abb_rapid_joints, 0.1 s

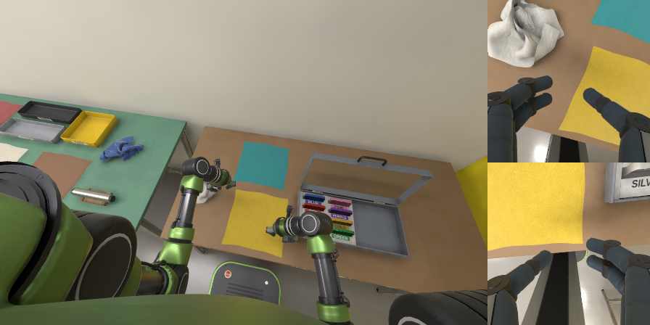R joints -14 -25 122 38 -87 106, 297 -99 1001, 0 0 -100, -1 -100 0, 41, tips 0 -29 145, 12 29 146, -12 29 146. L joints 3 -8 111 37 -88 101, 449 181 1015, 12 4 -99, 24 -97 -1, 36, tips 0 26 144, 12 -27 146, -12 -27 146. Torso joints 833. Base. Camera 99 13 1825, 52 10 -85, 19 -98 0
T_ROB_R: MoveAbsJ [-13.7,-24.7,122.1,38.4,-86.6,105.5], vmax, fine, tool0;
T_ROB_R: g_MoveTo 40.8;
T_ROB_R: Set_thumb [0.0,-29.0,144.9];
T_ROB_R: Set_index [11.5,29.0,146.1];
T_ROB_R: Set_middle [-11.5,28.9,146.2];
T_ROB_L: MoveAbsJ [3.5,-8.2,111.0,37.4,-88.2,101.3], vmax, fine, tool0;
T_ROB_L: g_MoveTo 36.3;
T_ROB_L: Set_thumb [0.0,26.1,144.0];
T_ROB_L: Set_index [11.5,-27.4,145.6];
T_ROB_L: Set_middle [-11.5,-27.2,145.6];
Set_torso [833.2];
Set_base [0.0,0.0,0.0];

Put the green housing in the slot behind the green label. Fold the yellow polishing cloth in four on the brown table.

T_ROB_R: MoveAbsJ [-21.9,-24.4,119.2,36.9,-79.3,110.8], vmax, fine, tool0;
T_ROB_R: g_MoveTo 41.6;
T_ROB_R: Set_thumb [0.0,-29.9,145.6];
T_ROB_R: Set_index [11.5,29.3,146.5];
T_ROB_R: Set_middle [-11.5,29.1,146.6];
T_ROB_L: MoveAbsJ [-3.5,-3.6,104.0,37.3,-85.2,103.5], vmax, fine, tool0;
T_ROB_L: g_MoveTo 30.5;
T_ROB_L: Set_thumb [0.0,25.3,144.2];
T_ROB_L: Set_index [11.5,-25.4,145.2];
T_ROB_L: Set_middle [-11.5,-26.2,145.7];
Set_base [0.0,-0.1,0.0];
